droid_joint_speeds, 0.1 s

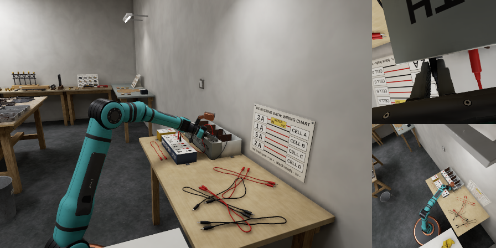R joints -20 19 93 -78 47 99, 953 150 128, 78 -48 -40, 52 85 -1, 12. Camera 77 -890 619, 51 81 -28, 85 -53 1

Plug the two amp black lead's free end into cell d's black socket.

[-0.10, -0.12, 0.11, 0.03, 0.10, 0.02, 0.79]
